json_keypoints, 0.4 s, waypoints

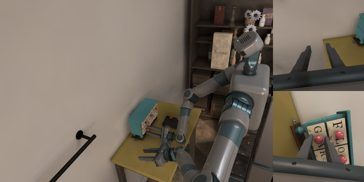R 658 93 84, 100 1 1, 0 -37 93, 37. L 512 429 230, 90 0 -43, 0 -100 0, 48. Base. Camera 54 1116 1199, 46 -71 -53, -87 -48 -11
{"right": {"points": [537.7, 92.2, 83.6, 657.8, 104.1, 58.2, 657.6, 82.8, 110.8]}, "left": {"points": [404.3, 429.1, 282.1, 512.3, 394.9, 230.0, 512.4, 463.1, 230.0]}, "base": [0.0, 0.0, 0.000]}

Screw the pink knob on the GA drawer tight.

{"right": {"points": [537.9, 91.7, 84.5, 658.1, 83.7, 58.2, 657.7, 101.7, 111.9]}, "left": {"points": [404.2, 428.9, 282.5, 512.2, 394.6, 230.3, 512.3, 462.8, 230.4]}, "base": [0.1, 0.0, 0.000]}
